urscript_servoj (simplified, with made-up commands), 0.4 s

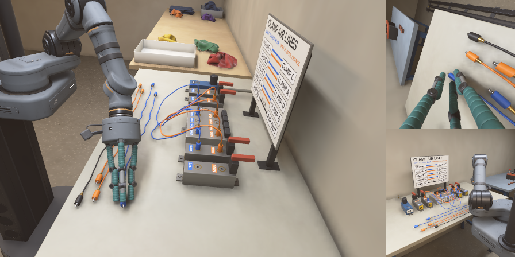R joints -61 106 48 99 -112 26 -26, 463 -341 843, 16 -68 -72, -93 15 -35, 27. Torso joints 685. Base. Camera 602 -795 1362, 3 84 -54, 100 2 10
servoj([-1.0598, 1.8414, 0.8322, 1.7319, -1.9614, 0.4559, -0.4465])
rq_move(201)
set_torso([0.685])
set_base([0.000, 0.000, 0.0000])

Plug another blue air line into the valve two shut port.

servoj([-1.0634, 1.8442, 0.8482, 1.7218, -1.9689, 0.4595, -0.4392])
rq_move(255)
